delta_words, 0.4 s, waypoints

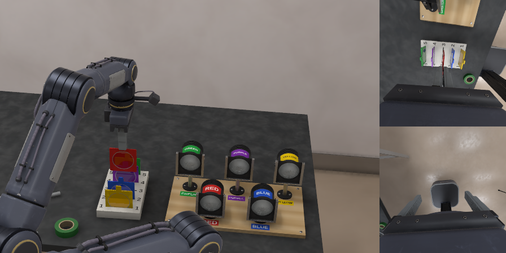R 23 846 714, 0 100 0, -10 0 -99, 110. L -154 935 1460, 0 100 1, -7 1 -100, 2. Camera 1116, 2 51 86, 100 -3 0

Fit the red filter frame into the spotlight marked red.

R right 0 tipaway 0 L right 57 up 57 near 28 tipaway 0 close 2
